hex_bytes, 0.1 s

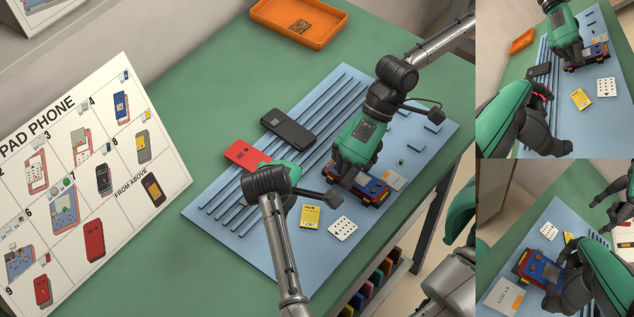R 225 1150 882, 0 100 0, -65 0 -76, 20, tips 17 23 107, 17 71 107, 6 44 74, -10 40 66, -21 39 59. L 78 1091 773, 0 100 0, -26 0 -96, 52, tips 15 -1 124, 15 -92 125, 7 -44 74, -10 -40 66, -21 -39 60. Base. Camera 1180, -1 78 63, 100 1 0

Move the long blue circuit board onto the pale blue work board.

800800800800800800D6C8008218008007DF80680080080080080080080080080080080080080080080074A800800800800800800800800800800800800800800800800800800
